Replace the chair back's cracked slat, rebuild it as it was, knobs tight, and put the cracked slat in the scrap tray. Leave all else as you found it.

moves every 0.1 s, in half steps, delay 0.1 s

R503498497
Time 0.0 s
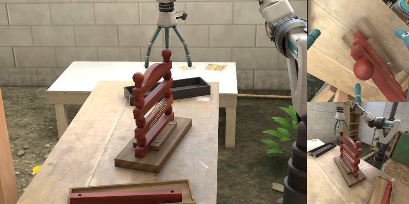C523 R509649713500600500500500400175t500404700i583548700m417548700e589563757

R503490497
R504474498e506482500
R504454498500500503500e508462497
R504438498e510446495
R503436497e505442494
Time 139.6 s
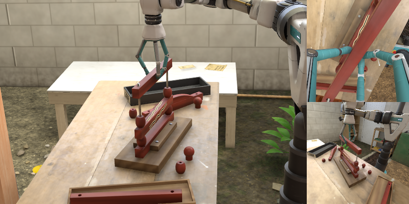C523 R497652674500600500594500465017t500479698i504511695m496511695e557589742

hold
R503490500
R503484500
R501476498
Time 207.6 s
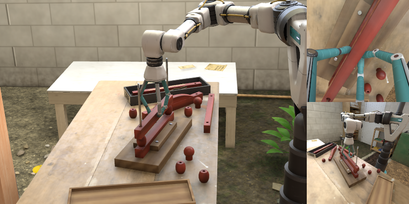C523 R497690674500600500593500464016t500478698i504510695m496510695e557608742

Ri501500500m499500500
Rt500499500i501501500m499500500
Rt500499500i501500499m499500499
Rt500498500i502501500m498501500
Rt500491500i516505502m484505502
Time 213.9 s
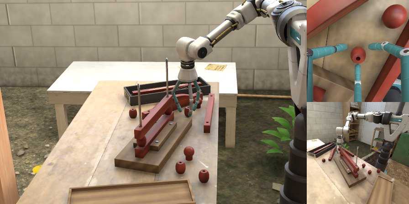C523 R531717741500600500594500465055t500466699i530517699m471517700e611604763

Rt500512500i490494500m511494500
Rt500511500i490494500m509494500
Rt500509497i488493496m513492495
Rt500522490i470483486m530482485
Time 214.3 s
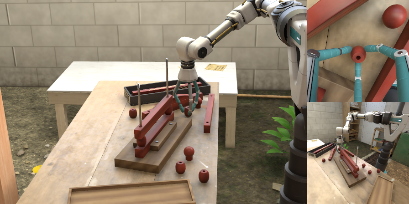C523 R531716741500600500594500465032t500479700i520512700m481511701e611604763

Rt500536483i454474474m546473473
Rt500537484i453473474m546474474
Rt500535485i454473474
Ri454472474
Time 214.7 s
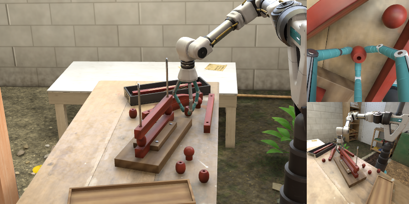C523 R531717741500600500594500465028t500480697i519512699m483511699e611604763

Rt500534486
Rm546473474
hold
R501494498
R501474498
R501448496
R498414493
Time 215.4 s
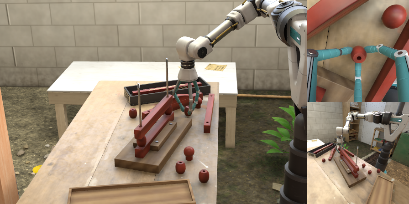C523 R531716741500600500594500465028t500481697i519512699m483511699e611603763

R496390489
R492374485
R490368478i454471473m546474473
R487368476
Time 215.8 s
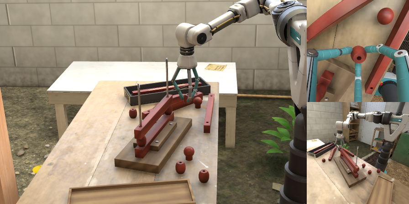C523 R530698740499600500594501465028t500481697i519512699m483511699e616601763

R485368474
R487368476
R485368474
R483370470
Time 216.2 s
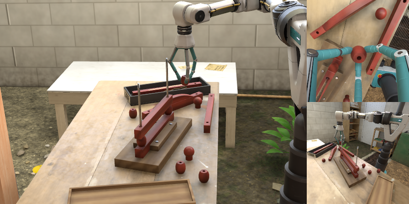C523 R527675736499600500594501465028t500480697i519511699m483511699e615599763

R477372465
R471378454
R466384445
R458390435
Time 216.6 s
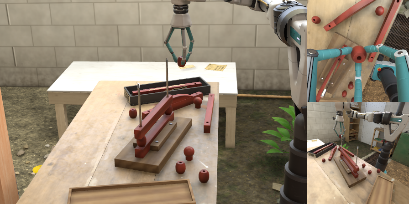C523 R523653730499600500594501465028t500480697i519511699m483511699e607599763

R453398428
R447416420
R447438418t500533487m545474474
R458472432
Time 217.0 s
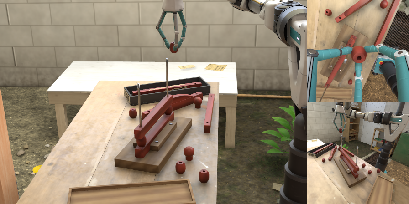C523 R516637720500600500594500465028t500480697i519511699m483511699e589597759

R472498453
R488508477e496480499
hold
hold
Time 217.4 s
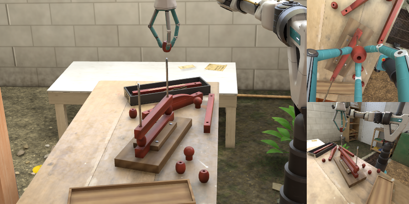C523 R508632709500600500594500465028t500480697i519511699m483511699e578595755

hold
hold
R503514497
R504528495
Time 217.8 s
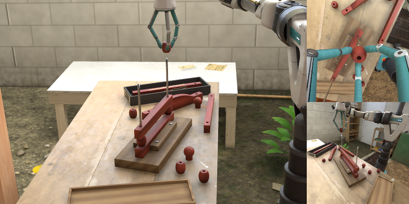C523 R508633709500600500594500465028t500480697i519511699m483511699e579593756

R504534495
R501528496i453472472
R503520497
R503516497
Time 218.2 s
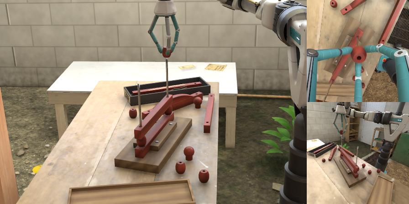C523 R508638708500600500594500465028t500480697i519511699m483511699e580595756

R503510497
hold
hold
hold
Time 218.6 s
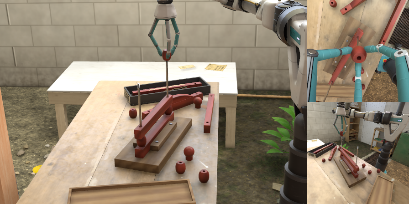C523 R508641708500600500594500465028t500480697i519511699m483511699e581596756

R503512497
R503528497
R501546498t500532488m546474474
R501560498
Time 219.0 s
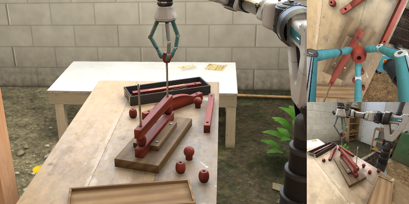C523 R508644708500600500594500465028t500480697i519511699m483511699e581596757

R503580497
R503598497
R501610498
R501610498
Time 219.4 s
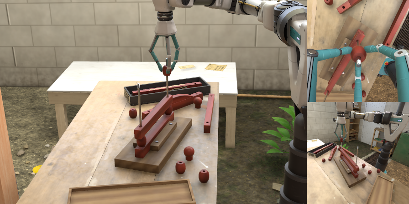C523 R508659708500600500594500465028t500480698i519511699m483510699e583600757

R503596497e510514503
R503578497e510512503
R501556498i453471471
R503538500t500525492i463477481m536480483
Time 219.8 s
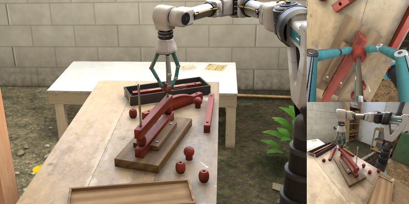C523 R508675708500600500594500465028t500480698i519511699m483511699e585604758

R501520498t500509498i487492496m513493496
Rt500499500i500501500m499500500
Ri501501500m499501500
Rt500499500i501501500m499501500
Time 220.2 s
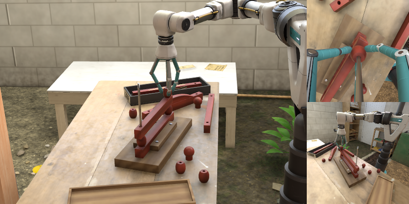C523 R508680708500600500594500465032t500478698i521512699m482511699e585605758

Rt500498500i501501500m499501500
Rt500494500i504503500m494503500
Rt500492501i505503500m493503500
Rt500495501i504502500
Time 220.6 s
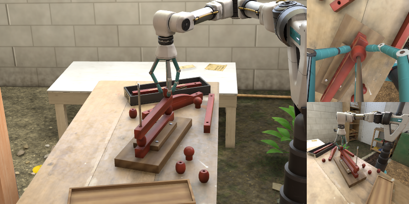C523 R508680708500600500594500465041t500473698i524514699m478514699e585605758

hold
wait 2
R504474498t500496500i503502500m496502500
R504446498
R503410497
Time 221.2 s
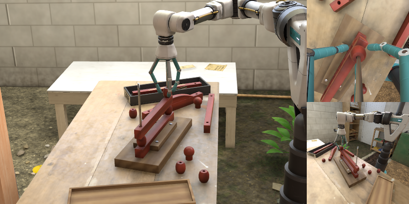C523 R508680708500600500594500465050t500469699i527516699m473516699e585605758

R500386497
R500372497
R501366498
R503366497e484462494
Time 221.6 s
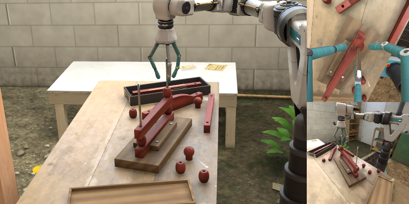C523 R508662709499600500594501465056t500466699i530517699m470517699e584601758

R506370490e481464492
R513400461e471470488
R521440426e466484487
R528492400e463494484
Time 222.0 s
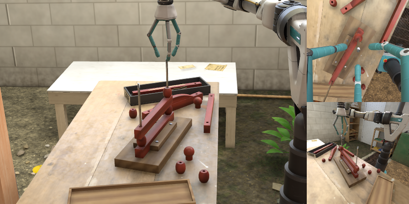C523 R508640707499600500594501465056t500466699i530517699m470517699e581595756

R530526388e463504484
R534554387e463508482
R532566388
R531572390
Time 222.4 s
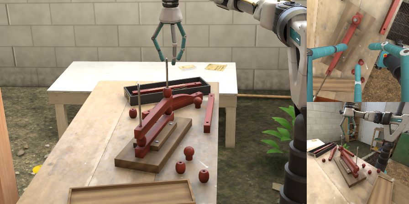C523 R513642689500600501594501465056t500466699i530517699m470517699e573594753

R531574390
R531572390
R530570391e442528463
R530570391e437528454
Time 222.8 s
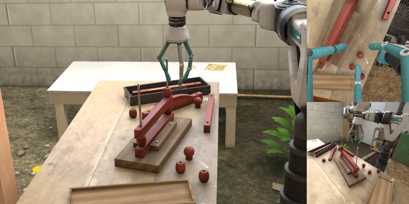C523 R518655669500600501594500465056t500466699i530517699m470517699e562598747

R530572391e437532451
R531572390
R533572391
R533572391
